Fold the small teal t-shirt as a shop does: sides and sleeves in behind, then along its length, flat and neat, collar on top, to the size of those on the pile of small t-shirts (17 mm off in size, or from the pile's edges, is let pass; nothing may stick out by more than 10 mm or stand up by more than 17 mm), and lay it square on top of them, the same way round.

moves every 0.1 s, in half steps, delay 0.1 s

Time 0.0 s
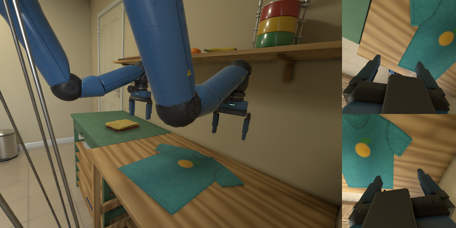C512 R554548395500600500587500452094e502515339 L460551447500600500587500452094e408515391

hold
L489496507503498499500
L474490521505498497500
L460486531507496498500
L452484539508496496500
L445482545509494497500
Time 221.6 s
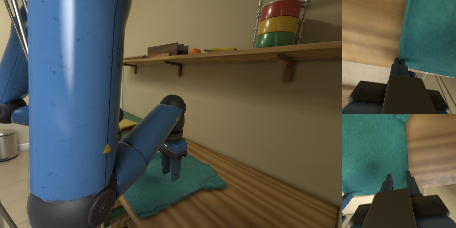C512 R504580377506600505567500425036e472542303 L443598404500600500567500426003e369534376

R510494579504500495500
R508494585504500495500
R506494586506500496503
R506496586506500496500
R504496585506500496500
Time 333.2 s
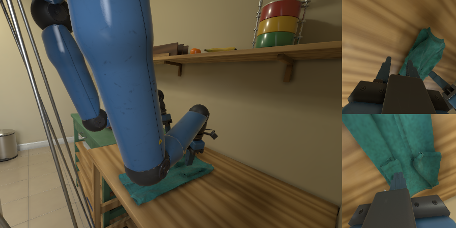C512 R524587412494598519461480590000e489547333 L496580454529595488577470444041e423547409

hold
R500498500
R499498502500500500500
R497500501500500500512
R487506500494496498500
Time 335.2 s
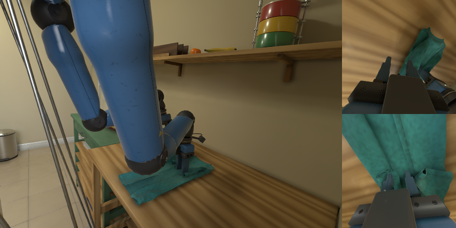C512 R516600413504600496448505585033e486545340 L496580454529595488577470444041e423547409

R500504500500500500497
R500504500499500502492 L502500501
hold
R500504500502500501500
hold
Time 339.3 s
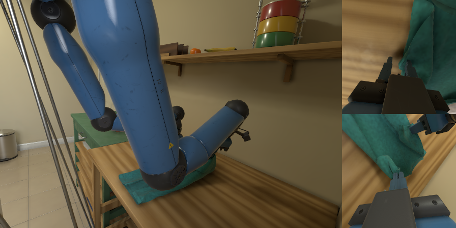C512 R542574408483589543490455589002e497546330 L504599442496600505559506419035e434545404

L500500500500500500492
hold
hold
hold
L500500500500500500493
L501500496
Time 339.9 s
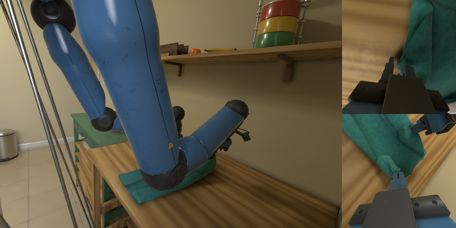C512 R542574408483589543490455589002e497546330 L504599442496600505558506419021e434545404

L504500495500500500493
L504500493
L504500493500500500494
L504502493
L504502495500500500495
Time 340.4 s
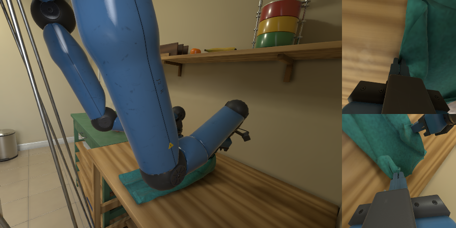C512 R542574408483589543490455589002e497546330 L505599440496600505558506419005e435544404

L504500493
L504500493
L504500495
hold
L501500498
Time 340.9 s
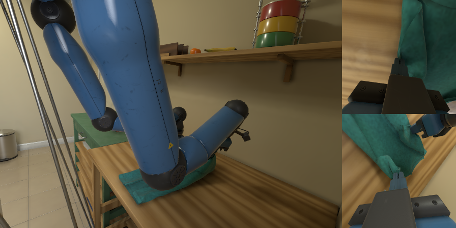C512 R542574408483589543490455589002e497546330 L506599439496600505558507419002e435544403

hold
hold
L501488498499498497500
L503478497499496496500
L505476497499494496500
L508474496497490495500
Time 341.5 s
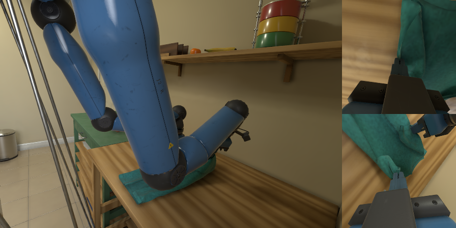C512 R542574408483589543490455589002e497546330 L506596438498600504560505420002e435544403

L509474497496488494500
L509476497496486492500
L512476496497484491500
L515476494497480491500
L516476495495476490500
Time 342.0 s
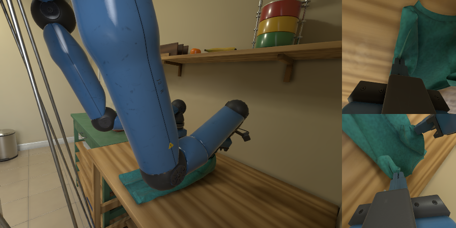C512 R542574408483589543490455589002e497546330 L509590437504600501570498429002e435544404

L516476495493476489500
L511486497496484492500
L504496499
hold
hold
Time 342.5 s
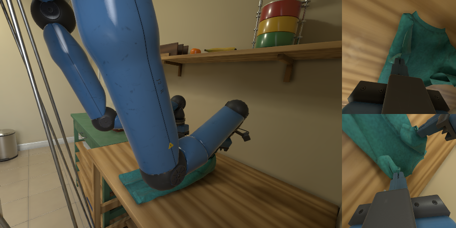C512 R542574408483589543490455589002e497546330 L512586436511599499579491440002e435544404

hold
L505480504497488497500
L510462508496474494500
L515462507496470494500
L516470503494470494500
L516478501491470495500
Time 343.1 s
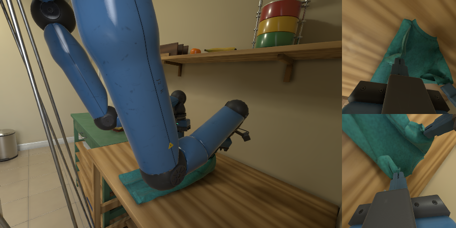C512 R542574408483589543490455589002e497546330 L515578438515599498590485458002e437543405

L515488499491472495500
L517502493490472497500
L520512490489472496500
L522522484486472498500
L525528481484474497500
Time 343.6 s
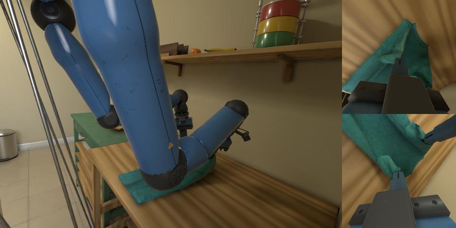C512 R542574408483589543490455589002e497546330 L520580436519598492597480486002e439542406

L526532479486476498500
L523532480487478500500
L521530482487480500500
L518526485488482498500
L518526485488484498500
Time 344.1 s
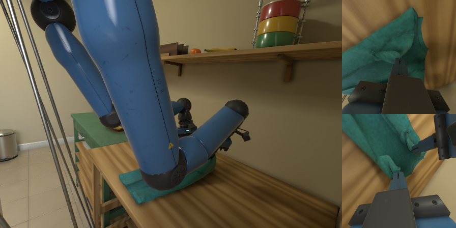C512 R542574408483589543490455589002e497546330 L527588430522596484597479508002e441541407

L518526485490486499500
L516526484490488499500
L515526486492488499500
L513526487492490499500
L511524487492492499500
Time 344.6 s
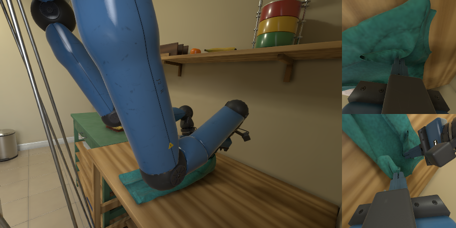C512 R542574408483589543490455589002e497546330 L531596426525594478595480522002e443540407

L507516492
hold
hold
hold
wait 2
L504498495497498497500
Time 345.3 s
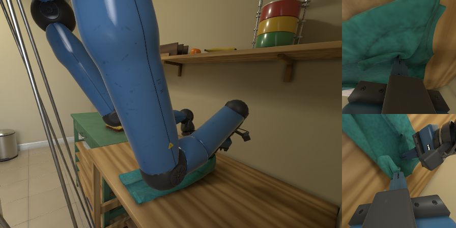C512 R542574408483589543490455589002e497546330 L532598425526594477595480524002e444540407

L508496488494500494500
L509496486494500494500
L506498487494500494500
L508500488496500494500
L508502488495500496500
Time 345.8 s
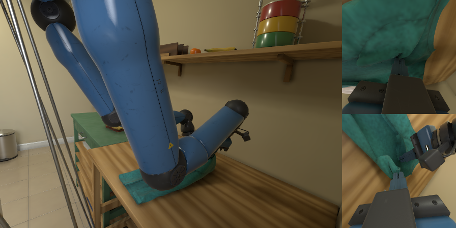C512 R542574408483589543490455589002e497546330 L534598422531591472594476525002e443540407

L508506490
L507508492497500497500
hold
L499502497
hold
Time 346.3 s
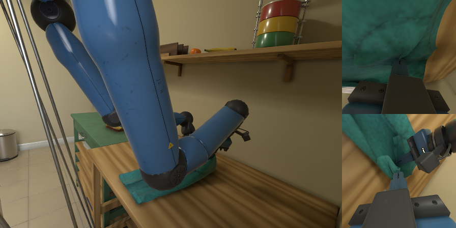C512 R542574408483589543490455589002e497546330 L536599420533590470593475526002e444540407

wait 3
L503502499500500500511
L506502500500500500518
L506500500
L506498502500500500519
L504494506
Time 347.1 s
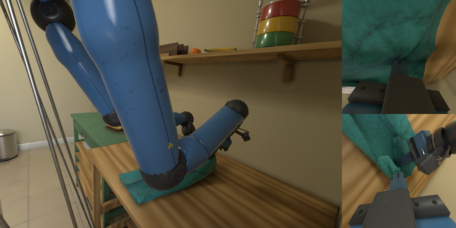C512 R542574408483589543490455589002e497546330 L537598420533590470593475526015e445539407

L504488508500502500500
L503476509503504499500
L499470508503506499500
L493470508503508497500
L488472511506512496504
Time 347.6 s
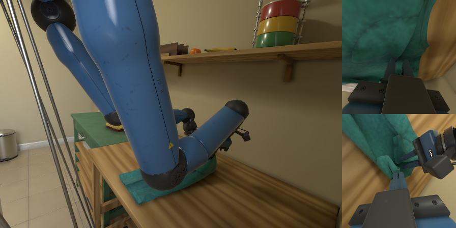C512 R542574408483589543490455589002e497546330 L537593423532590470594474522021e445539408

L481472513509518497500
L475470517512522496506
L470472520515524492500
L466474520517526493500
L464474520519528494500
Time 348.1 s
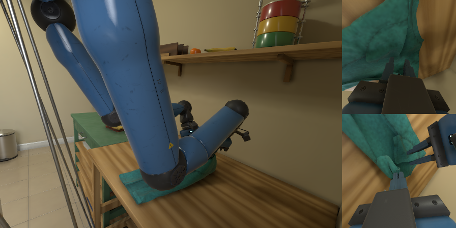C512 R542574408482589543490455589002e497546330 L531585427532591474594467500027e440541407

R498498499 L462478519519530494503
R499494504498502499500 L465482518518530495500
R498490508494506498500 L465484516516530495500
R496486513492510499500 L466488514516530495500
R493484521490512499500 L463490511516528495504
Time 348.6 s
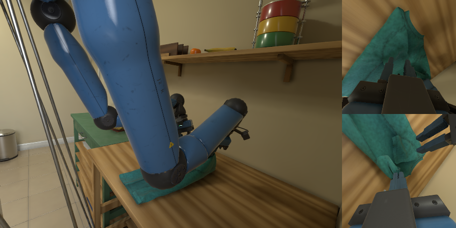C512 R541573409484590541492458590002e497546332 L521580432531593481588464468030e434544406

R491486522490514497500 L460490506518528495500
R487490519492514498500 L456492505518530497500
R486496518496512501500 L454492504518530497500
R486504518495510503500 L453492502518530495503
R484512518494508504500 L450494498518530495500
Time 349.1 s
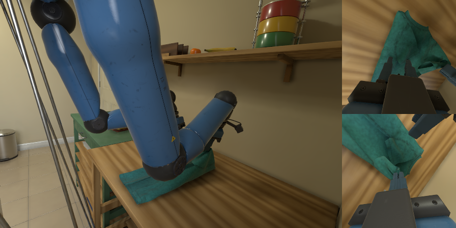C512 R538571415490593536503464593002e497544336 L509577434530595489573469439037e425548402

R481516521496508505500 L449494496520530498500
R480520523496510505500 L449494496520532498500
R480524523494510504500 L448494491517532499504
R481526521494508504500 L449496490517532499500
R479526520496508505500 L451496488519532500500
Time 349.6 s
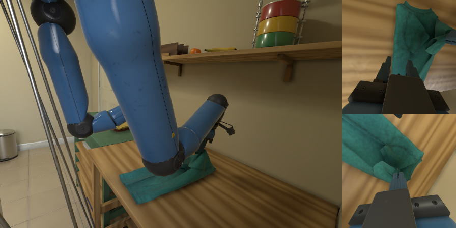C512 R533576421488594532513470594002e496543339 L495576432531595496550480416041e413551395

R481524521496508505500 L454496485516532501500
R481524521496508505500 L456498479516532501503
R483524520496508505500 L459498478515532501500
R481524519498506506500 L464498476514532502500
R481522519501506504500 L466500474513532504500
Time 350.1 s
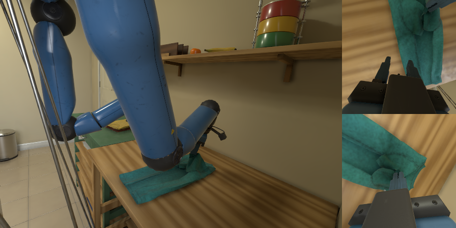C512 R528583426486595529521474594002e495542342 L483575427530595502521495402044e401552388

R484524518501508504500 L467502472511532504503
R484524518500506506500 L468502470511532504500
R484522518500506506500 L468504470511532504500
R485520514499506504500 L468506470511532504500
R487520515499504504500 L468506469511532504503
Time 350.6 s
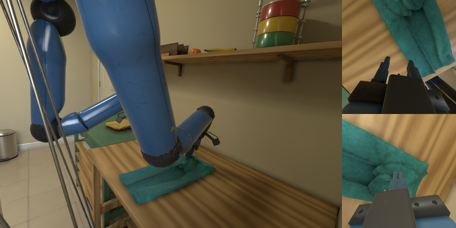C512 R523590431483594530529476593002e494542344 L474576419528596504490507401047e391551383

R487518515499504504500 L468506469511532504500
R486518512499504504500 L468506469511532504500
R486516512497504503500 L469508467510532503500
R487514513497504503500 L467510466510532503503
R491510510497502503500 L467510466510532503500
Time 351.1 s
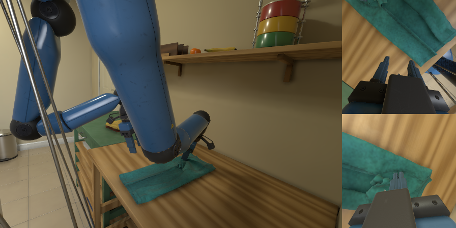C512 R519595435480594528533479592002e494540348 L465578410526596506460517410053e378548380

R494508506 L468510464510532503500
L468512462511532504500
L469514460509532505503
L471514459509532505500
L473512462508532502500
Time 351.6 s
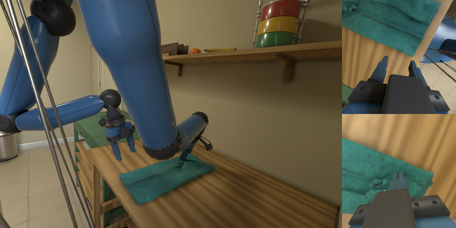C512 R518597436480594527534480592002e494540349 L456581400524597508434522429056e364543383

L482508477504520501500
L494502492
L501500498500500500500
hold
hold
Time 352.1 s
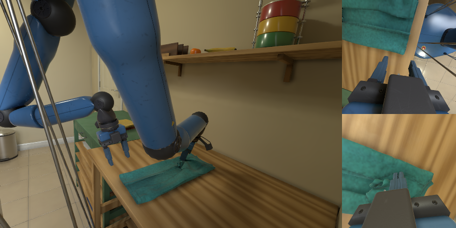C512 R518597436480594527534480592002e494540349 L453583396524597508425524438056e360541386

hold
hold
R505484497502498501500
R513468494504494501500
R515464494506492502500
R514468496506492500500
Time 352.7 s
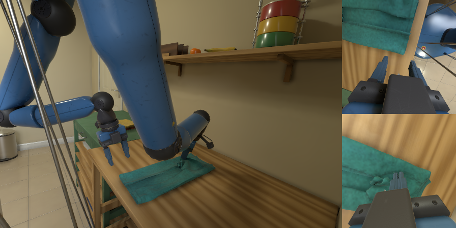C512 R520592435478593529531479593002e495540348 L453583396524597508426524438056e360541386

R513472498506490500500
R513474500506490500500
R516478503504492499500
R515480505504492501500
R509488505
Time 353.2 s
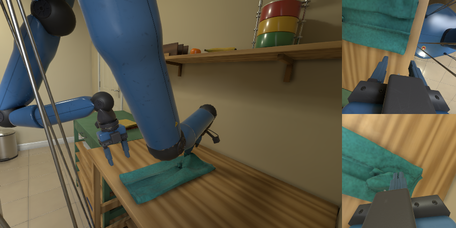C512 R524585436476592532523474594002e498539349 L453583396524597508426524438056e360541386

R502496501
hold
hold
hold
hold
R493504508501502509500
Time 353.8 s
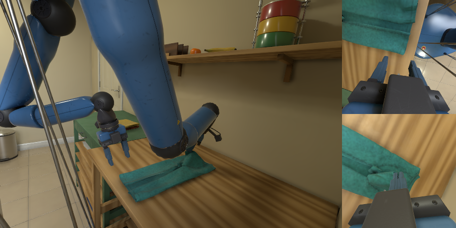C512 R525584436475591532522473594002e499538349 L453583396524597508426524438056e360541386

R484510516501504517500
R484512518498506520500
R487512515496506518500
R489512509497506516500
R492514506496506513500
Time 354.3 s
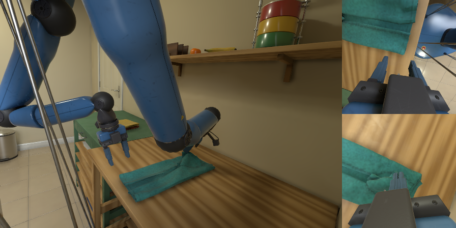C512 R521587440462587532531480593002e501535353 L453583396524597508426524438056e360541386

R496516501493506508500
R496518499494506506500
R495522496492506506500
R496524494492504506500
R496524492491504503500
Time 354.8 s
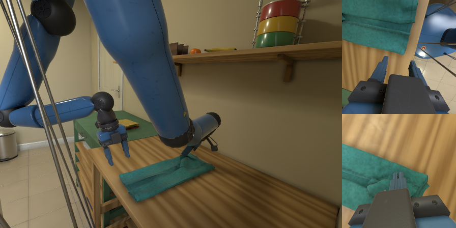C512 R519593439457586528537489592002e503533355 L453583396524597508426524438056e360541386

R498524493491504501500
R497514495494502500500
R499504497
hold
R500500500
R503498499501498498500
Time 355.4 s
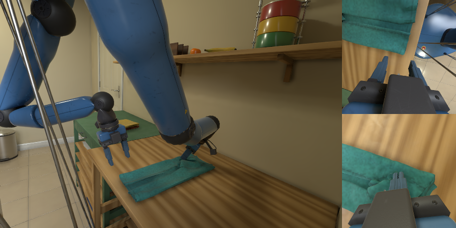C512 R519597438457587524538493592002e503532356 L453583396524597508426524438056e360541386

R509488492504490493500
R513476485506482487500
R516470482505478485500
R518470483505476485500
R516470482504476487500
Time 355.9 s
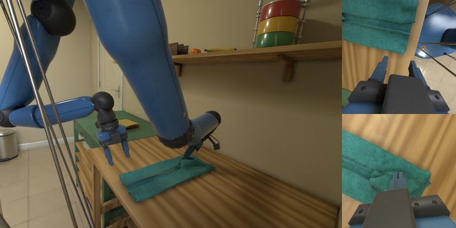C512 R523591435463590522522485597002e502534354 L453583396524597508426524438056e360541386

R516470482504476487500
R516472482505476485500
R516474484504478487500
R509482490502486492500
hold
